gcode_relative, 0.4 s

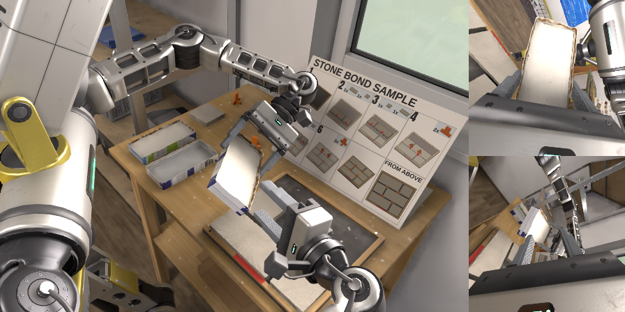R 381 -80 265, -30 95 -9, 16 15 98, 52. L 391 99 205, -77 -42 -48, -64 40 66, 93. Base. Camera 234 -462 726, 18 73 -66, 97 -24 0

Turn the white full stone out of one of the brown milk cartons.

T1 G91 G1 X42.1 Y59.3 Z32.7 A8.9 B-28.1 C-9.7 S52.3
T2 G91 G1 X-1.6 Y-54.5 Z63.3 A13.3 B14.4 C16.2 S79.0
